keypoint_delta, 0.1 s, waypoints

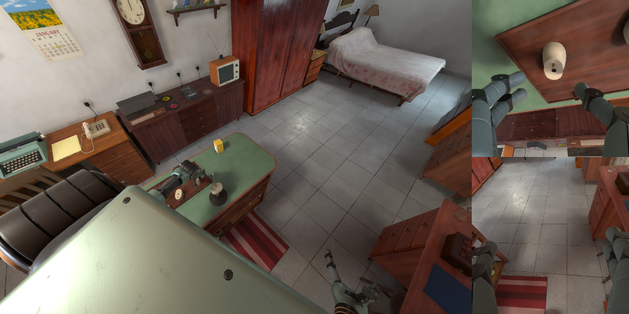R 376 663 29, 58 50 64, 73 3 -68, 126, tips 0 -75 146, 12 74 147, -12 74 147. L -255 815 498, -12 91 40, -95 0 -30, 58, tips 0 38 146, 12 -37 147, -12 -37 147. Base. Head 30 52. Camera 907, -1 78 62, 100 1 0

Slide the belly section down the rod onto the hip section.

R500500500500500500501500500 L499505508487499488488500510t500500499i500500499m500499500 B500500500 E496500
